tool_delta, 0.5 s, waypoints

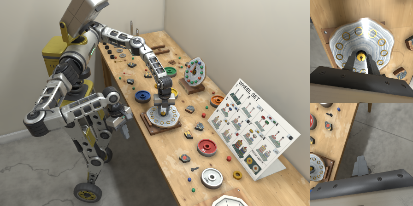R -107 886 777, 25 96 -16, -56 0 -83, 0. L 69 1029 1076, 0 100 0, 100 0 6, 33. Base. Camera 1088, 1 66 75, 100 -2 0

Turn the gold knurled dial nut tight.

R500500500500500500501 L500499500500500487486 B500500500
